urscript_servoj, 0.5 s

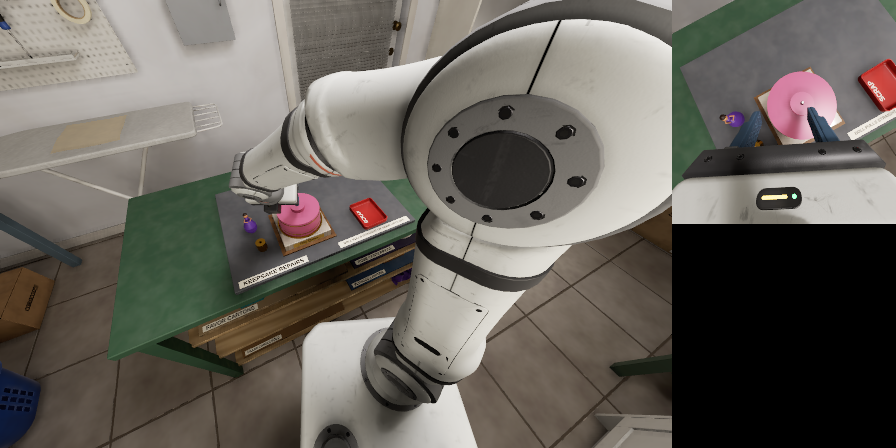R joints -46 3 125 -43 37 -99, 442 259 159, 54 -3 -84, -6 -100 0, 66. Torso joints 428. Camera -1 144 603, 62 -5 -78, -7 -100 0
servoj([-0.7947, 0.0517, 2.1873, -0.7532, 0.6419, -1.7311])
rq_move(102)
set_torso([0.428])

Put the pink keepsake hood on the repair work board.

servoj([-0.7459, 0.0087, 2.2223, -0.7445, 0.6544, -1.7361])
